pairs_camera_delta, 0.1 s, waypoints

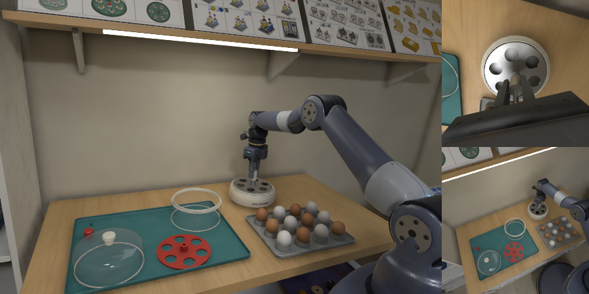R 133 110 1147, -7 95 30, 62 -19 76, 24. Base. Camera 540, 7 -95 -29

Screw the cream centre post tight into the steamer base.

position x=+2 y=+1 z=-3 rotation rx=-1.7 ry=+26.8 rz=+8.3 grip=-23 | base forward=+0 left=-1 turn_left=+0.0
